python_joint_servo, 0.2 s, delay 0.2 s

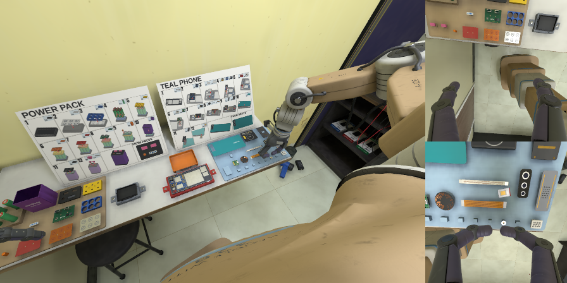R joints 92 66 -125 101 -56 -6 -140, 315 -458 38, 2 1 -100, -14 -99 -1, 11, tips 0 -14 130, 0 14 131. L joints 132 43 -129 124 -67 19 -105, 328 307 236, 0 0 -100, 0 -100 0, 126, tips 0 75 146, 0 -74 147. Torso joints 553. Base. Head -30 50. Camera 84 -41 619, 55 -33 -77, -51 -86 0
right.servo_j([1.608, 1.161, -2.174, 1.757, -0.980, -0.097, -2.436])
right.gripper.move(0.011)
right.move_thumb(0.000, -0.014, 0.130)
right.move_index(0.000, 0.014, 0.131)
left.servo_j([2.296, 0.759, -2.244, 2.169, -1.172, 0.332, -1.837])
left.gripper.move(0.126)
left.move_thumb(0.000, 0.075, 0.146)
left.move_index(0.000, -0.074, 0.147)
torso.move(0.553)
base.move(0.000, 0.000, 0.000)
head.move(-0.531, 0.868)

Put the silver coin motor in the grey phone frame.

right.servo_j([1.589, 1.171, -2.183, 1.701, -0.962, -0.076, -2.496])
left.servo_j([2.296, 0.758, -2.244, 2.169, -1.173, 0.332, -1.837])
